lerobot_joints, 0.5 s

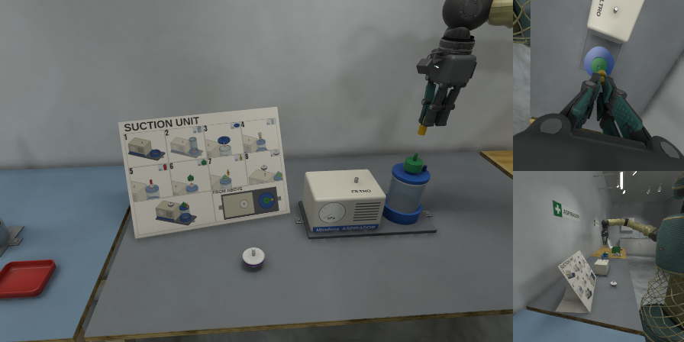R joints 140 65 45 116 108 83 -27, 625 -385 293, 0 1 -100, 94 -35 0, 7. Torso joints 602. Base. Camera 164 290 597, 77 -36 -54, -43 -90 -1
{"j1.pos": 139.8, "j2.pos": 64.7, "j3.pos": 44.8, "j4.pos": 116.0, "j5.pos": 108.3, "j6.pos": 83.1, "j7.pos": -27.2, "grip.pos": 6, "t1.pos": 601.7, "forward.pos": 0.0, "left.pos": 0.0, "turn_left.pos": 0.0}

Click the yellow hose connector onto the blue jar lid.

{"j1.pos": 139.3, "j2.pos": 70.7, "j3.pos": 41.2, "j4.pos": 118.3, "j5.pos": 102.7, "j6.pos": 82.0, "j7.pos": -28.7, "grip.pos": 0, "t1.pos": 601.8, "forward.pos": -0.1, "left.pos": 0.0, "turn_left.pos": 0.0}
